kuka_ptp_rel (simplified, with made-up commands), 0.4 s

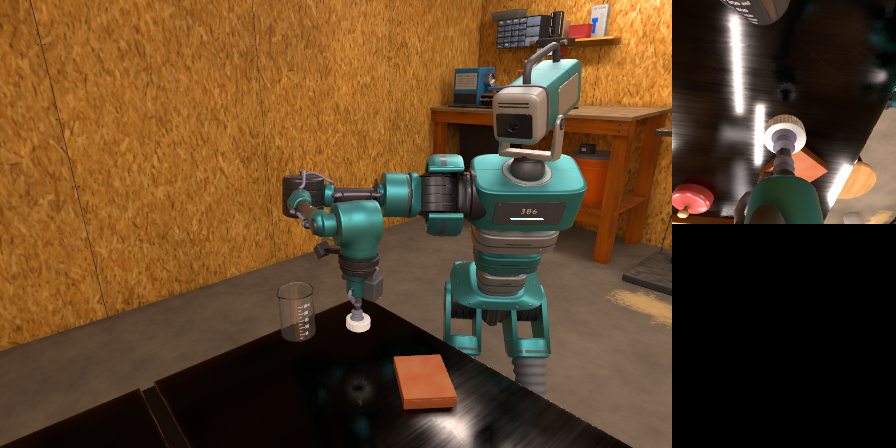R joints 134 79 -104 104 -87 96 -40, 375 -345 76, -1 -5 -100, -91 42 -1, 0. Torso joints 410. Camera 1042 -274 489, -93 -14 -33, -14 99 -4

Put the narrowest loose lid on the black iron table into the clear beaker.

PTP_REL {A1 5.07, A2 7.27, A3 4.99, A4 -1.28, A5 -6.86, A6 13.83, A7 -17.64}
